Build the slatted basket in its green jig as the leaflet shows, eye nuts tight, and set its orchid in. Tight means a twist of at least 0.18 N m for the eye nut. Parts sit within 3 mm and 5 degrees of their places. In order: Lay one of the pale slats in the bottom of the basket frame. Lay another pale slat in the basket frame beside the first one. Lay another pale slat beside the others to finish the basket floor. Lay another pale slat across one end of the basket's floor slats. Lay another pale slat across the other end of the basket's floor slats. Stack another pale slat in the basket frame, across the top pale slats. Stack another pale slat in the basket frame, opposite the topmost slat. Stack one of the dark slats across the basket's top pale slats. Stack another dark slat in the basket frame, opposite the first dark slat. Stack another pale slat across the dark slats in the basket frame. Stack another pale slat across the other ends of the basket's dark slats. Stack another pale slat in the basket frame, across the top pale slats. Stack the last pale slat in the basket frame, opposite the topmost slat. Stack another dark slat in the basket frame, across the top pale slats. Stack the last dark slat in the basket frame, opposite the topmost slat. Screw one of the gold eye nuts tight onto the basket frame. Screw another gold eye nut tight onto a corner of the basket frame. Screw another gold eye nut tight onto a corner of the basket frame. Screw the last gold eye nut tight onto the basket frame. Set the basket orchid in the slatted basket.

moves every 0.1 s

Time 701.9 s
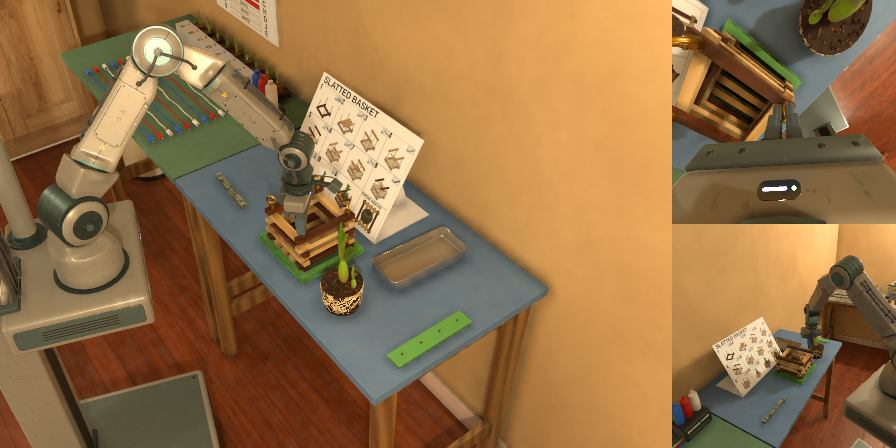C542 R478788571500600501471501404005e412672578

R499502500500561500500e495513524
R499502500501562500500
R499502500501562500500
R499502500500561500500
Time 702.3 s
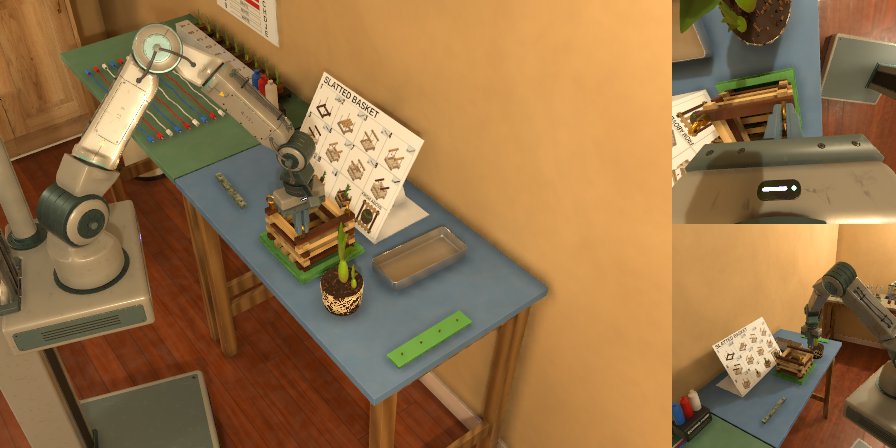C542 R478788571499600501408500460005e410677587

R499502501500561500500e496518525
R499502501500562500500
R499502501500562500500
R500502501500560500500
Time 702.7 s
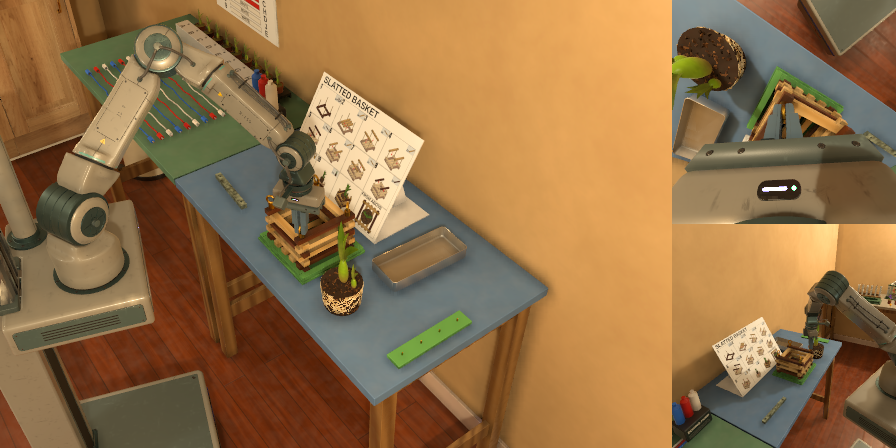C542 R477789571499600501410499543005e408684596

R500502501500551500500e497518518
R500502500500540500537
R500502500500523500500
R500502500500509500500
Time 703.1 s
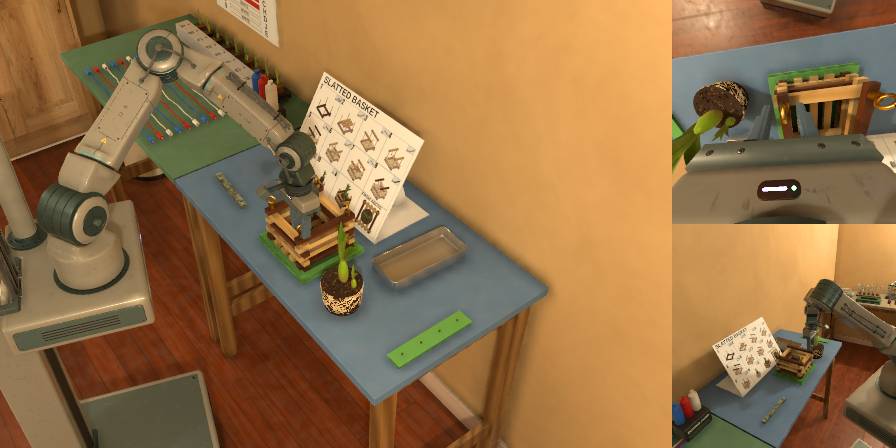C542 R477789571499600501447498585043e407689601

hold
R500500500500498500500
R500500500500485500500
R500499500500469500500
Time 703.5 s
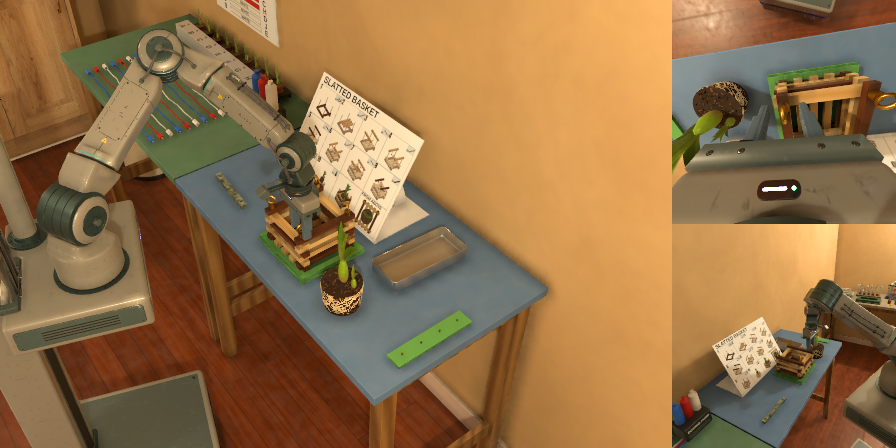C542 R477789571499600501442498582042e407688601

R500498499500453500500e502486487
R500498499500443500500
R500499500500439500500
R500499500500438500500
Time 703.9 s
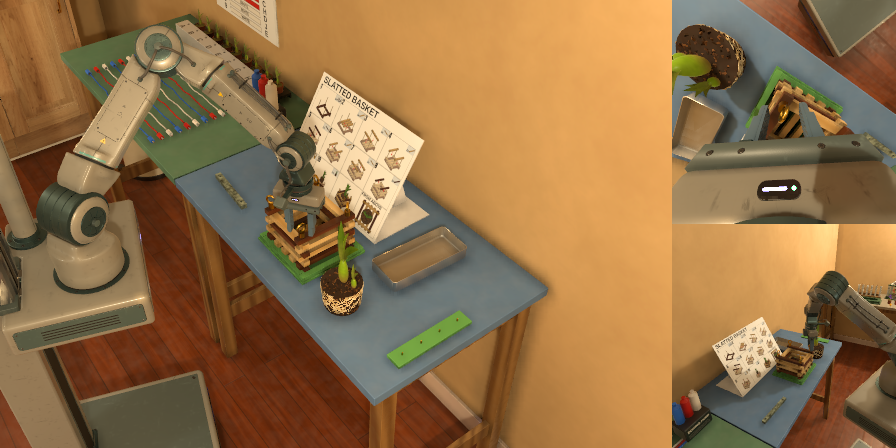C542 R477789571499600501402499521042e408682594

R500498500500438500500e503484479
R500499500500438500500
R500500500500438500500
R500500499500438500500
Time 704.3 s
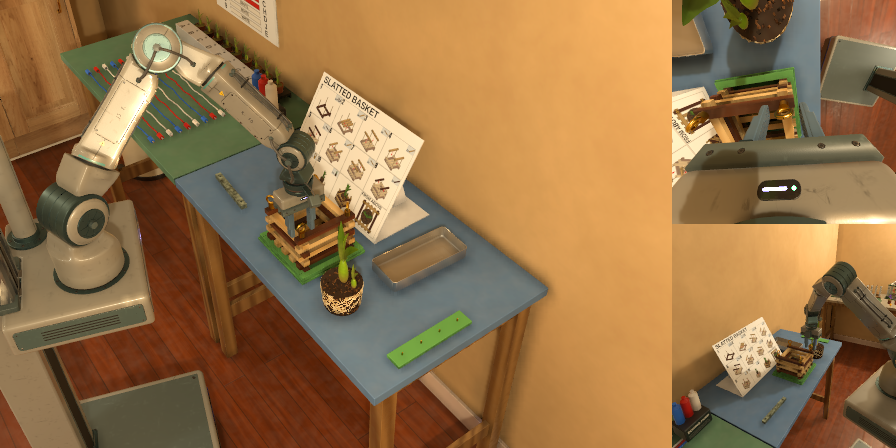C542 R477788571499600501421500439042e410676585

R500499499500438500500e505489479
R500499500500438500500
R500500501500438500500
R501500500500438500500
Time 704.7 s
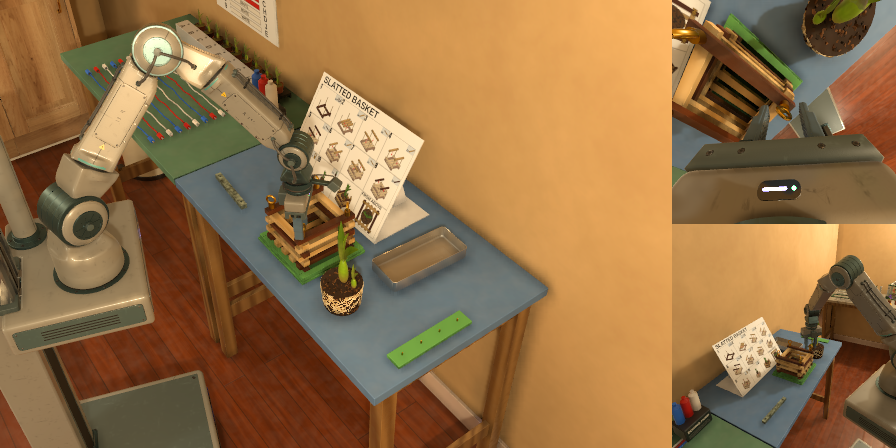C542 R477788571500600501497501400042e412671576

R500500499500438500500e505494480
R500499500500438500500
R500500500500438500500
R500499500500438500500
